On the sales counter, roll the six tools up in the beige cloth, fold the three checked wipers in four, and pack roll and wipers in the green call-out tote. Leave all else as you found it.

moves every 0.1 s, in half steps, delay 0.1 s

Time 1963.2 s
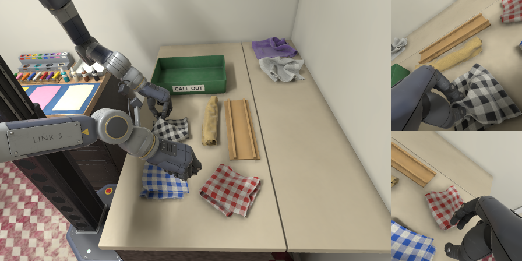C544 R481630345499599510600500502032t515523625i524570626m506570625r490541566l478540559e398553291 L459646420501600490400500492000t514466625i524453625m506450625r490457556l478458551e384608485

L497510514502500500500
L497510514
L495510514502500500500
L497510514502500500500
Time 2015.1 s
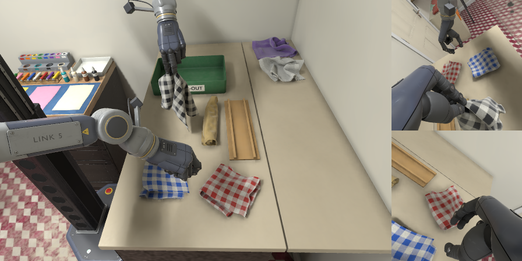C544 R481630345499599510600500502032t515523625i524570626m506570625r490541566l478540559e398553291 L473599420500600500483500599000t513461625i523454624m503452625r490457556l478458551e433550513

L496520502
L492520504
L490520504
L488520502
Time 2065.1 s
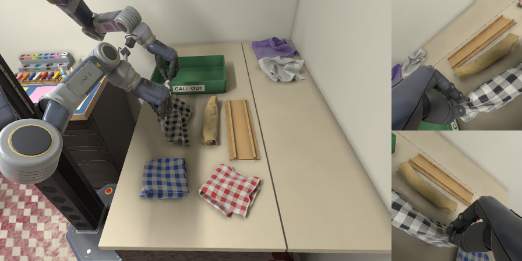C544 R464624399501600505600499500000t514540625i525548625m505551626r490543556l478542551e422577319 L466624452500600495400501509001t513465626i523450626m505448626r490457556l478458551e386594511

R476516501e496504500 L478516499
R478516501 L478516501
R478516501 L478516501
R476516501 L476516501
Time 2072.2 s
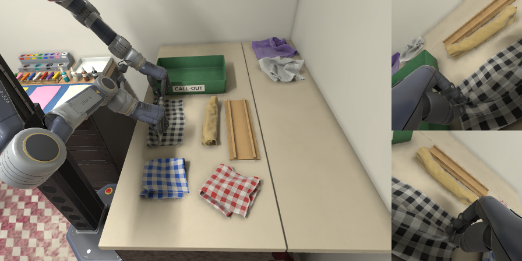C544 R458647404510599506599490505000t514541625i524548625m505551626r490543556l478542551e416585322 L456647458509599494401509505001t513465626i523450626m505447626r490457556l478458551e376584523

R506508498500500496500 L508506500500500496500
R506508500500500496500 L508508498500500494500
R506508500500500496500 L506510498
R504506498 L504508500500500496500i498509496
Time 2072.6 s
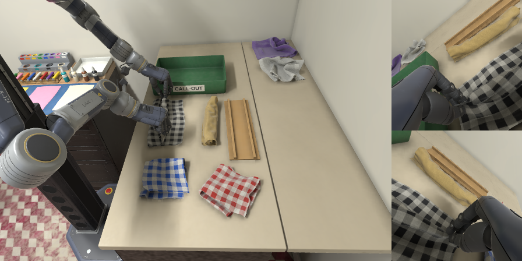C544 R461649404514599506599486505000t514541625i524548625m505551625r490543556l478542551e416586323 L458649457513599494401513504001t513465626i523450626m505447626r490457556l478458551e375586521

R504504498500500498500 L504504500500500496500
R502504498 L502504500
R500502500502500498500 L502502498500500498500
R500500500
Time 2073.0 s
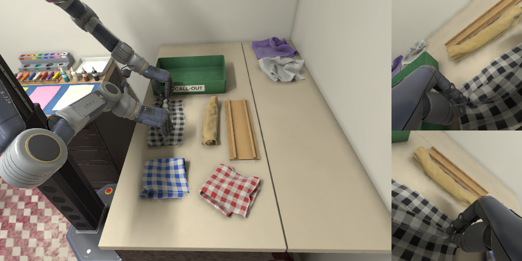C544 R462650404515599506599485505000t514540625i524548625m505551625r490543556l478542551e416586323 L459650458515599494401515504001t513465626i524451625m505447626r490457556l478458551e374587520

hold
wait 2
R496500498 L498500500
R496502498498500498500 L496502500500500498500
R494504500498500496500 L494504500
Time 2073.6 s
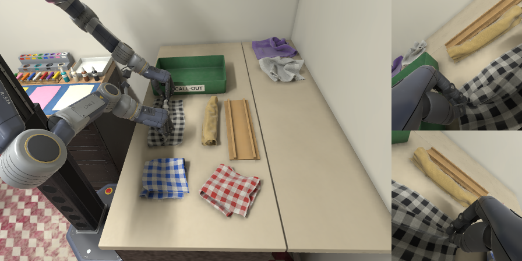C544 R462651404515599507599484505000t514540625i524548625m505551625r490543556l478542551e415586323 L460651458515599494401516504001t513465626i524451625m505447626r490457556l478458551e374587520

R492506500500502496500 L494504500500500496500e502498502
R492506500500502496500 L494506500e506496504
R494506500 L494506500498498496500e504496504
R494506500500500496500 L496506500498498496500e504498502
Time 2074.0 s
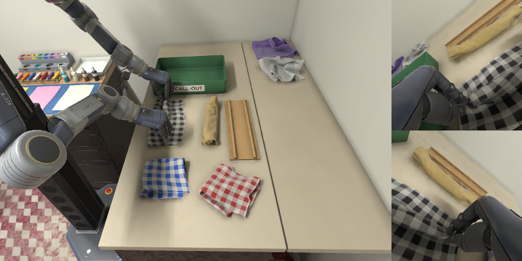C544 R461652404518598506598482504000t514540625i524548625m505551625r490543556l478542551e414588324 L459652458518598494402518504001t513465626i524451625m505447627r490457556l478458551e374587520

R494506500 L496506500500500496500e504498502
R494504498500500498500 L494504498e506496504
R494504498500500498500 L496502498e508496504
Le506498502
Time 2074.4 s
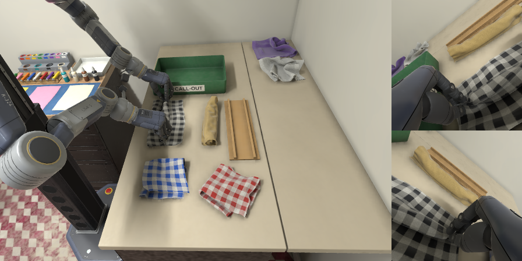C544 R460653404520598506598480504000t514541625i524548625m505551625r490543556l478542551e414589324 L458653458520598494402520503001t513465626i524451625m505447627r490457556l478458551e374586521

L498500500
R498498500
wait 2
Ri497492497m500492496 Li497507497
R500500498t502509496i499500500m501500498r500499502l500499501 L500498498t503486495i499497500m501502497r500501502l500501501
R502498498500500502500t502492499i501514501m501513500r500497506l501498505 L502498498t502503498i500486501m502489499r500501503l501501503
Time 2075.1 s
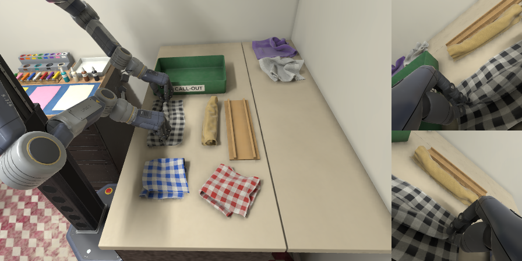C544 R460653404521598506598479504000t514540625i525548625m505551625r490543556l478542551e413589324 L458653458520598494402520504001t513465626i524450625m505447627r490457556l478458551e375586521

R504498498t501481499i500521501m501518499r500496507l500499506 L502498498500500502500t502514499i502478500m501483499r500502506l501502505
R504498500500500502500t501478500i499523499m500521500r500498507l500499504 L504498498t502518499i500479498m501480499
R504498500500500502500t500484500i499516499m500513500 L504496500500500502500t500515500m500487500l500501503
R502496500500498502500t500494500i499507499r500501503l500500502 L502496500t500506500i499494500m500495500r500500502
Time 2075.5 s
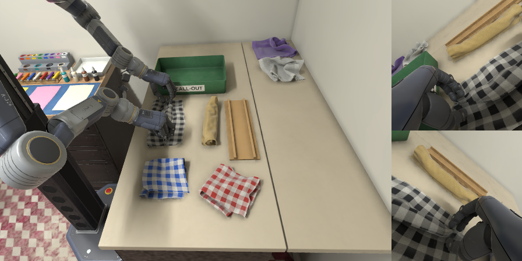C544 R461653404519598506598481504032t515523624i524569626m506571625r490539564l478540556e414588324 L460653457519598493402519504033t515477624i524429625m506429625r490459561l479461555e377585521

R502496500500498502500m500501500 L502498498502500502500t500501500i500499500r500500502l500500502
R504498498500500502500 L504498498502500502500
R504498498500500502500l501500501 L504498498500500502500i500501500r500500502l501500502
R502498498500500502500 L502498500500500502500r500500502
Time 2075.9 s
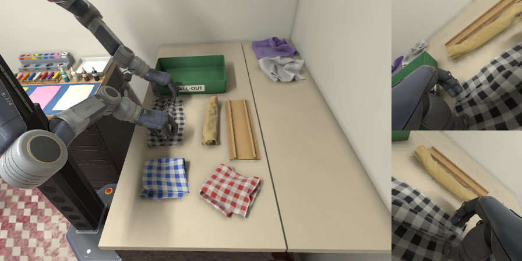C544 R462653404517598506598483505039t515520624i524573625m506574625r490540566l478540558e415588324 L461653457517598494402518504039t515480624i524427625m506427625r490459563l478461557e379585522

R502498498500500502500 L502498500500500502500l501500502
R504498500500500502500l500499501 L502496498500500502500r500500502
R504498500500500502500 L504496498500500502500r500501501l500500501
R502496498500500504500 L504496498500500502500
